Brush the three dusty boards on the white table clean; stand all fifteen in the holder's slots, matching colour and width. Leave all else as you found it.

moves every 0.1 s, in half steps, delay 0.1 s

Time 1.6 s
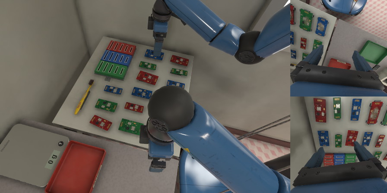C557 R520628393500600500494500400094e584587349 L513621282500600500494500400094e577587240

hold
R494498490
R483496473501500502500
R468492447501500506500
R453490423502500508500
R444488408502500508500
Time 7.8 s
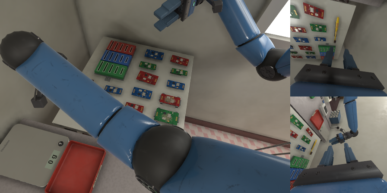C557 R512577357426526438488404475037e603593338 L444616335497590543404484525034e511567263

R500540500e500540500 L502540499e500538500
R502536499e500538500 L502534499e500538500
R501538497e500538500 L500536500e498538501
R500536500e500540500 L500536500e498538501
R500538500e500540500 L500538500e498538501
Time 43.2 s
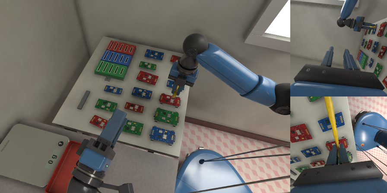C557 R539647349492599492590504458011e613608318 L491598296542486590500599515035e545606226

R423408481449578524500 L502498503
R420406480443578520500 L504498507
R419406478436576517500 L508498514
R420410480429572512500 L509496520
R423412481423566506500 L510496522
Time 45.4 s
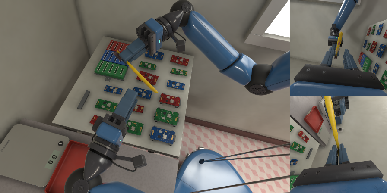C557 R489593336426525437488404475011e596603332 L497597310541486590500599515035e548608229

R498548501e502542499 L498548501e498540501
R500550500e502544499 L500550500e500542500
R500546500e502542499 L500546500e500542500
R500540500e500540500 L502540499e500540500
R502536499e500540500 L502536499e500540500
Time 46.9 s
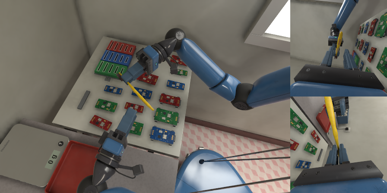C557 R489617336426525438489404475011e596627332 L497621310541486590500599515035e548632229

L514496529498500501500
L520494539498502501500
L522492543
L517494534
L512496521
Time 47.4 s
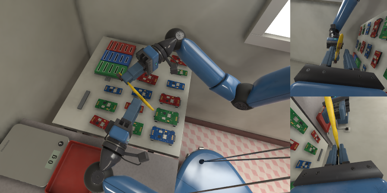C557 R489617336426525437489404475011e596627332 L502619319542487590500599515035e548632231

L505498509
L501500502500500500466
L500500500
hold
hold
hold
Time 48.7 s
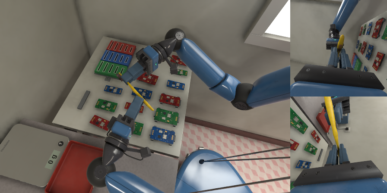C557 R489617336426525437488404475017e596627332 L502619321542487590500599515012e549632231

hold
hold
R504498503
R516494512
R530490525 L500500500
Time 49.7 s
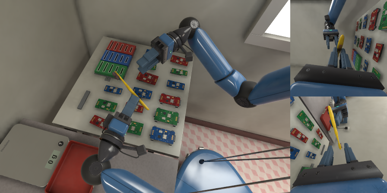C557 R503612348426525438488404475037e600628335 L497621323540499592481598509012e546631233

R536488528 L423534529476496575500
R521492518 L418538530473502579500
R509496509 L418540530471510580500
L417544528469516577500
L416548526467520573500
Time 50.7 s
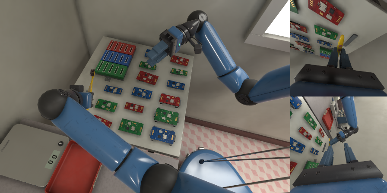C557 R509610354426525438488404475037e602628337 L452645338506582557400501510012e515609257

L457550510475520530500
R502498499 L480536504485510515500
L494520501494504506500
hold
hold
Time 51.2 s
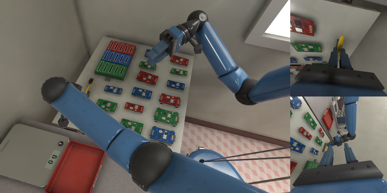C557 R509610354426525438488404475037e602628337 L444655340497591542404485525012e509598266

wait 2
L500500500
L500506500
L498514501
L499518503
L501512502
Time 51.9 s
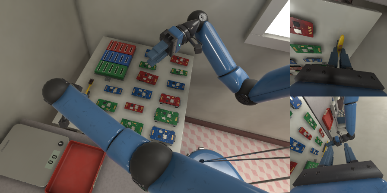C557 R509610354426525438488404475037e602628337 L444657340497591542404485525012e509597266

L500506500
hold
L502504499500500500520
hold
hold
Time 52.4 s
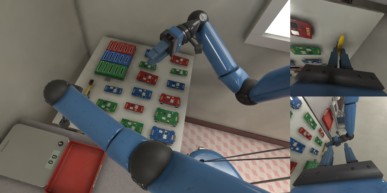C557 R510610354426525438489404475037e602628337 L444658340497590543404485525012e509597267

hold
hold
hold
hold
hold
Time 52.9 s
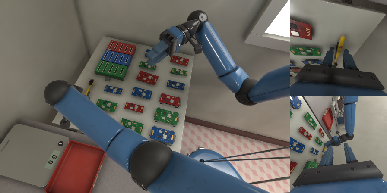C557 R509610354426525437488404475037e602628337 L444659340497590542404485525032e509597266

hold
hold
R503512505509502500500 L500482491
R506526510522506499533 L501462481
R510542517539510496500 L502448474501500502500
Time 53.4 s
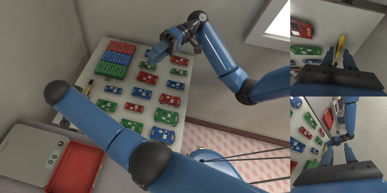C557 R509611354426527439488405472037e603628337 L444657340497590543404485525032e509598266

R512556525552512491500 L502440467506498506500
R517564530559512488500 L501432461510496515500
R518566531563510486500 L502426453514494522540
R518568533564508483500 L500414443518492529540
R519568535564506480500 L500404434521490534540
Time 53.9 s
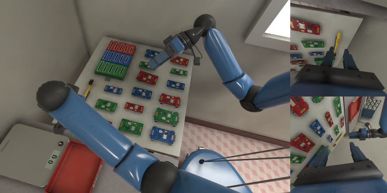C557 R513626361424557467477430432070e607631331 L445640330486586549406473521032e516610257

R521566534564504476500 L501398431522490536540
R523564533561502473500 L501396431523490537540
R518560531552502474500 L499396432523490537540
R513554527542502477500 L500400434521490534530
R504544520527500483500 L500414443517490530500
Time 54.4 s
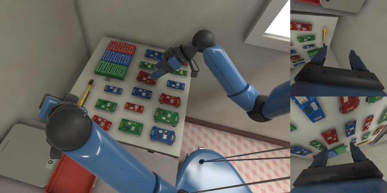C557 R518644370439579509466484408070e612633322 L445612311454565561420440503078e527622244

R498532513513500490500 L499434457513492523500
R497516506507500496500 L498462476508496514500
R499506503 L500484491504498507500
R500502500 L501494497
hold
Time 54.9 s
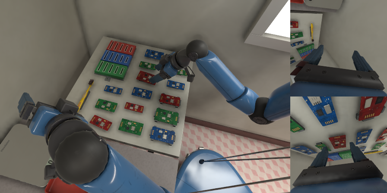C557 R518652374446582520465500406070e612633321 L445597301440549564432427492094e531625239

hold
hold
R492512502
R487528505
R484534504
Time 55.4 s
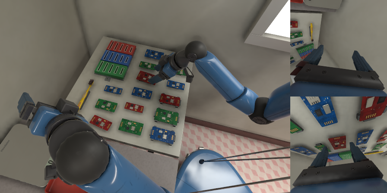C557 R517654374446582520465500406070e612633321 L445597301440548564432427492094e531625239

R484532504
R490520503
R497508502
hold
hold
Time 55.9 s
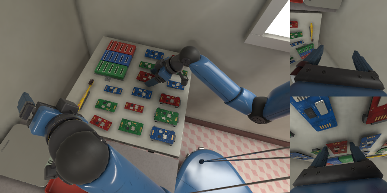C557 R514660375446582520465500406070e611633321 L445597301440548564432427492094e531625239

R502498499500502500480
hold
hold
hold
hold
hold
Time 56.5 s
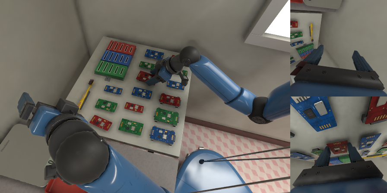C557 R515660375446582521464500407056e611633321 L445597301440548564432427492094e531625239

hold
R500500500500500500492
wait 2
R500482500
R497466504497502502500
R490460510490514506500
R478460522479530512500
R465462536465552519500
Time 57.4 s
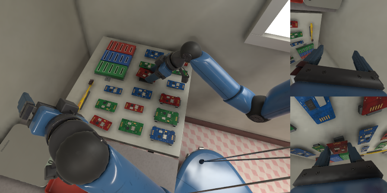C557 R514654376446581520460496408055e609632323 L445597301440548564432427492094e531625239

R454464549454568528500
R447464557445574533500
R445464558441576533500
R445466558438576532500
R445468558436576533500
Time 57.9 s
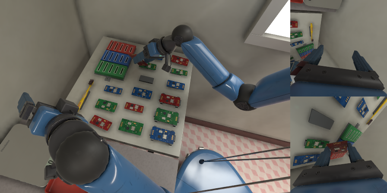C557 R501644389438576520424449459055e597627333 L445597301440548564432427492094e531625239

R447472557434576534500
R447476557433574535500
R445480558430570534500
R444482556430568534500
R445484558427568534500
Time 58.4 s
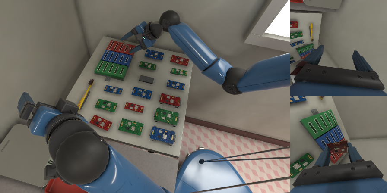C557 R485637405430568520448431551055e586619344 L445597301440548564432427492094e531625239

R447488557425566535500
R448492554426562532500
R452498550431556529500
R463506541446544523500
R476516527463530516500
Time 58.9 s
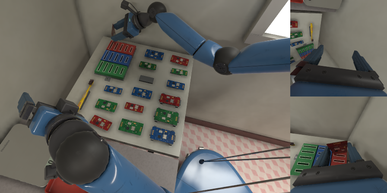C557 R470635420422560520510481598055e576606356 L445597301440548564432427492094e531625239

R487520514480516509500
R497520502
R502512499
R501506497500500500500
hold
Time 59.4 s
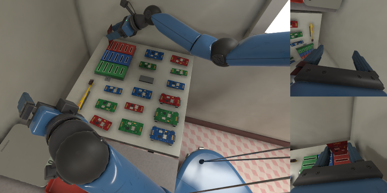C557 R467639424421557520525500597055e573601359 L445597301440548564432427492094e531625239

hold
hold
R501512502
R500524504502498499500
R500528504
R501526502
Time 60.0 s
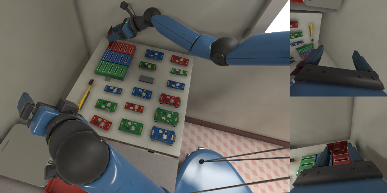C557 R467642424421558520525500597055e573600359 L445597301440548564432427492094e531625239

R501520502
R501508502500500500510
R501502502500500500509
hold
hold
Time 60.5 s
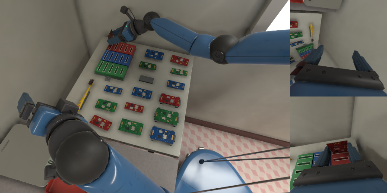C557 R467646424421557520524500597059e572599360 L445597301440548564432427492094e531625239

hold
hold
hold
hold
R518486495
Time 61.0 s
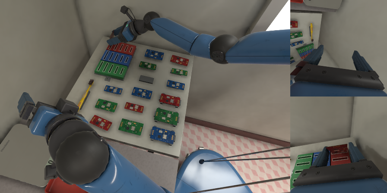C557 R467646425421558520524500597064e572599360 L445597301440548564432427492094e531625239

R536474491502498499500
R546476488513490495500
R548484487526480490500
R551496490545464482500
R554504490562450475505
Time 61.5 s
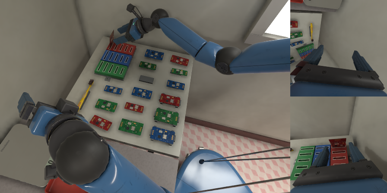C557 R476642422422559520516489598064e580609355 L445597301440548564432427492094e531625239

R558508489571440472500
R561508487574434468500
R564508487574432468500
R563508486570430470500
R564510487570428470500
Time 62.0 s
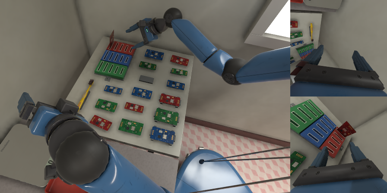C557 R493643419428566519457435563069e589617351 L445597301440548564432427492094e531625239

R562508488569428471500
R562508488566426470500
R562508488566424470500
R563508486566422470500
R563508486562420472500
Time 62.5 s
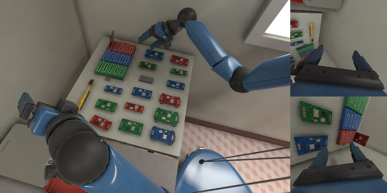C557 R510646416435574516425440473069e598623346 L445597301440548564432427492094e531625239

R561508487561418473500
R560510489556422473500
R545514491545434477500
R531520494534450483500
R515518498520470491500
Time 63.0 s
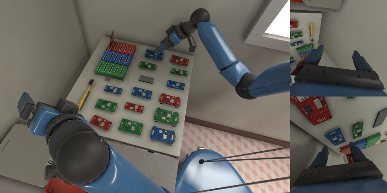C557 R526649412443581514462489408069e604626342 L445597301440548564432427492094e531625239

R502514499509488495500
R498508501
R498502501500500500500
hold
hold
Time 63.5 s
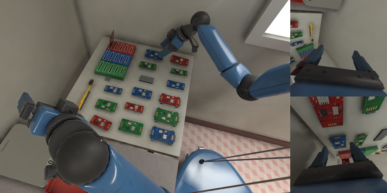C557 R528652412445582514475500403069e605627342 L445597301440548564432427492094e531625239

hold
R493514499
R485528502
R482534505
R483532507
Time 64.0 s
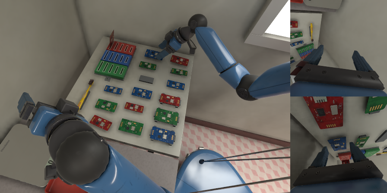C557 R526656413444582514475500403069e604627342 L445597301440548564432427492094e531625239

R490520503
R496506500
hold
R500500500
R500500500500500500480
hold
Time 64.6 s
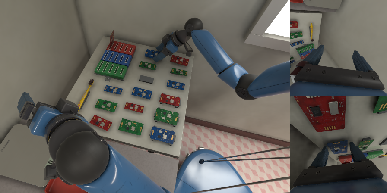C557 R524660413444582514475500403069e603626342 L445597301440548564432427492094e531625239

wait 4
R500498500500500500492
hold
hold
hold
R502482499
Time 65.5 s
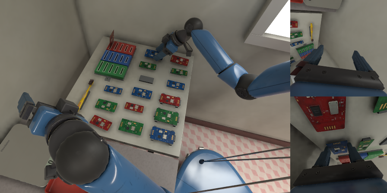C557 R524660413445582514475500403055e603626342 L445597301440548564432427492094e531625239

R502466499498502501500
R500460496490516506500
R495460491478532510500
R490464485466550517500
R483464482453568522500
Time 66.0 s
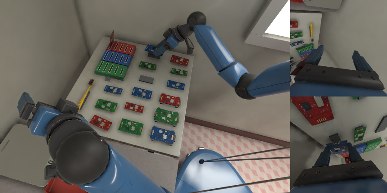C557 R523651412443581515458487410055e603626342 L445597301440548564432427492094e531625239

R476464481443576525500
R467466482439578527500
R457468485439580530500
R449470487436578529500
R441474489434576530500
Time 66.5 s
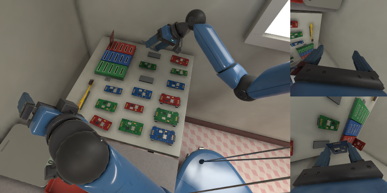C557 R514642407435574517424438479055e602626341 L445597301440548564432427492094e531625239

R433476491432574531500
R425480493431572532500
R418482497428572531500
R408484499426570532500
R400486501426568532500
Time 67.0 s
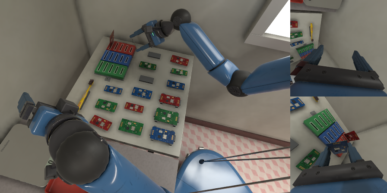C557 R493636405427566518461438568055e593623343 L445597301440548564432427492094e531625239

R394490502425566530500
R392494503428562531500
R406504504441550526500
R429512505455536518500
R460518502475520512500
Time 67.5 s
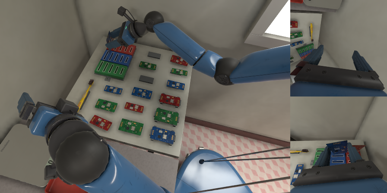C557 R466635406421559520519491598055e578612347 L445597301440548564432427492094e531625239

R487520501491508505500
R498516501
R500508500
R500502500500500500500
hold
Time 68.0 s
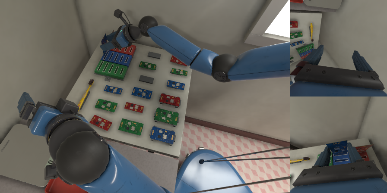C557 R462639406421557521525500597055e574609348 L445597301440548564432427492094e531625239

hold
hold
hold
R503498501
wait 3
R500512500498500501500
R499524498
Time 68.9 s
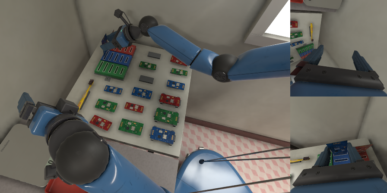C557 R463639406421557520525500597055e574609348 L445597301440548564432427492094e531625239

R499528498
R499528498
R502520499
R502510499500500500510
R502504499500500500509
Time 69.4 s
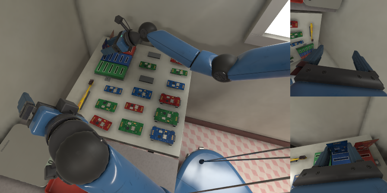C557 R462646406420557520525501597055e574609348 L445597301440548564432427492094e531625239

hold
hold
hold
hold
hold
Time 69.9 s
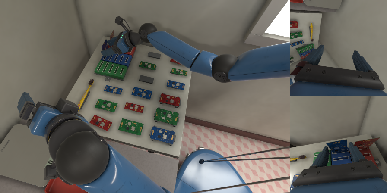C557 R463646406420557520525501597064e575609348 L445597301440548564432427492094e531625239

hold
R518486495
R537476489502498499500
R549476477512490493500
R553482464526478490500
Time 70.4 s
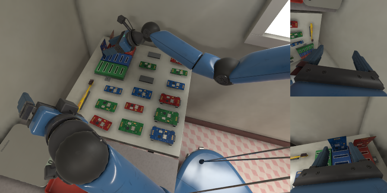C557 R466644405420557520524500597064e578613346 L445597301440548564432427492094e531625239

R559494442545462482500
R567506424562450475505
R573508414571440472500
R576508407575434470500
R578508406577432469500
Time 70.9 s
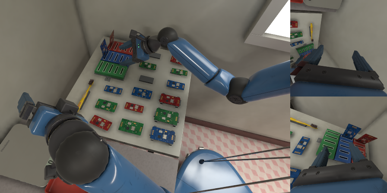C557 R484643388424563518484455588069e593625334 L445597301440548564432427492094e531625239

R578508406574430468500
R578510406572428469500
R580510405570424470500
R580508405568424469500
R579508408566422470500
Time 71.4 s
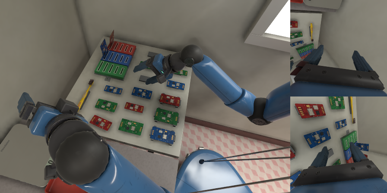C557 R506645363431571517430429512069e612633319 L445597301440548564432427492094e531625239

R579510408566420470500
R580510405564420471500
R578508406560420471500
R576510410558420472500
R559516426547430478500
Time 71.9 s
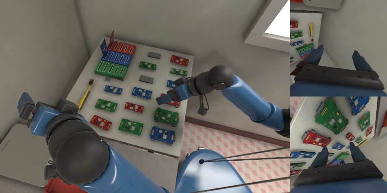C557 R528647338440578515440469426069e634634310 L445597301440548564432427492094e531625239

R542520444534446483500
R521520468521468488500
R504516486509486495500
R498510497
hold
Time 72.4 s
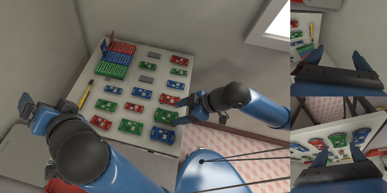C557 R538651325444582514475500403069e645632310 L445597301440548564432427492094e531625239

hold
hold
R492514502
R484528504502500499500
R482534505
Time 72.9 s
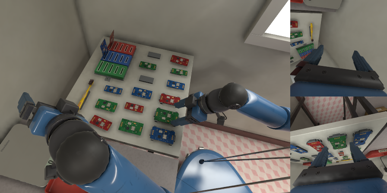C557 R537654325444582514475500403069e645632310 L445597301440548564432427492094e531625239

R482532505
R488522502
R496508500
hold
R500500500500500500480
hold
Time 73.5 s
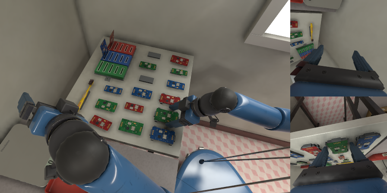C557 R534659326444582515475500403069e643633310 L445597301440548564432427492094e531625239

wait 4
R500498500500500500492
hold
hold
hold
R500484500
